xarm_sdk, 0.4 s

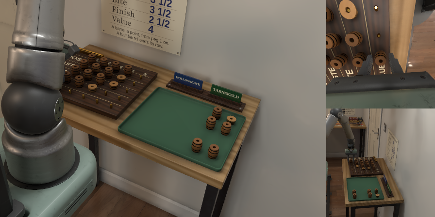R 365 242 909, 0 0 -100, -100 -4 0, 40. Base. Camera -352 -443 1526, 75 31 -59, 44 -89 9
arm.set_servo_cartesian([364.5, 241.5, 909.2, 179.9, 0.1, -87.4])
arm.set_gripper_position(308)
base.move(0.0, 0.0, 0.0)

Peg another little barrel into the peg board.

arm.set_servo_cartesian([368.5, 213.3, 943.1, 179.9, 0.1, -87.5])
arm.set_gripper_position(354)
base.move(0.0, 0.2, 0.0)
